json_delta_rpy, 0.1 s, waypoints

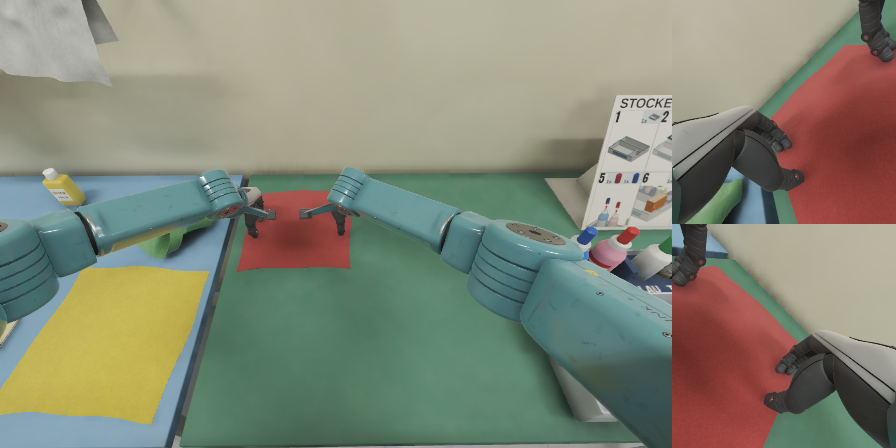R 631 -11 16, 0 0 -100, 100 2 0, 37, tips 15 20 125, 21 66 126, 4 77 126. L 626 191 15, 0 0 -100, -100 -2 0, 37, tips 14 -18 125, 21 -68 125, 4 -73 125. Base. Head 0 49. Camera 133 0 576, 66 0 -75, 0 -100 0

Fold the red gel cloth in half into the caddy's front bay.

{"right": {"position": {"x": 0.0, "y": -0.5, "z": -4.1}, "rotation": {"roll": 0.0, "pitch": 0.2, "yaw": -0.6}, "grip": 0.21, "thumb": {"thumb_x": 0.0, "thumb_y": 4.0, "thumb_z": 0.0}, "index": {"index_x": 0.0, "index_y": -6.0, "index_z": 0.0}, "middle": {"middle_x": 0.1, "middle_y": -0.7, "middle_z": 0.0}}, "left": {"position": {"x": 0.8, "y": 0.9, "z": -2.7}, "rotation": {"roll": 0.0, "pitch": 0.0, "yaw": 0.1}, "grip": 0.37, "thumb": {"thumb_x": 0.8, "thumb_y": -0.7, "thumb_z": -0.5}, "index": {"index_x": 0.0, "index_y": 5.0, "index_z": 0.0}, "middle": {"middle_x": 0.0, "middle_y": -1.1, "middle_z": -0.2}}, "base": {"forward": 0.1, "left": 0.2, "turn_left": 0.0}, "head": {"pan": -0.2, "tilt": 0.0}}
